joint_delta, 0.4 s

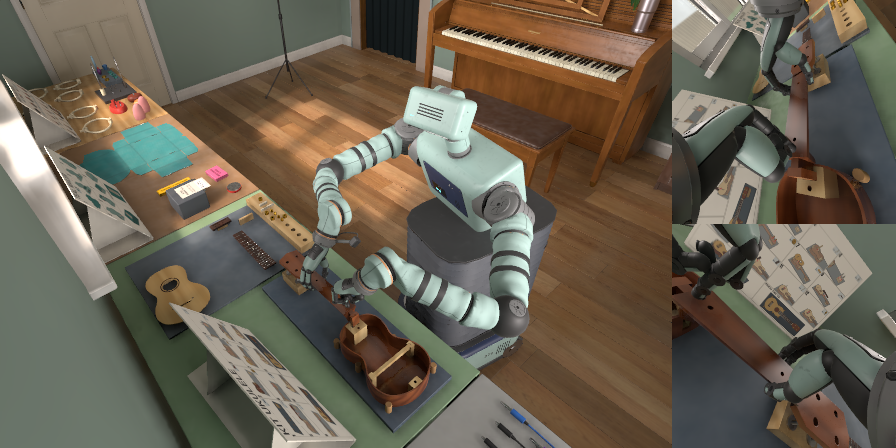R joints 101 24 -56 80 79 -99 90, 639 81 105, -2 6 -100, 97 23 0, 31, tips 12 17 104, 20 61 105, 5 60 105. L joints 74 68 -33 104 106 -86 32, 609 203 122, 0 0 -100, -75 66 0, 0, tips 18 -37 68, 15 -38 104, 5 -37 62. Torso joints 90. Base. Camera 885 831 1003, -29 -69 -66, -90 44 -7

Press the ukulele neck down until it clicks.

R513501506497516488501485t501513497i500494499m500493498 L528508498492526479513500t501500500i500498500m500500500 B500500500
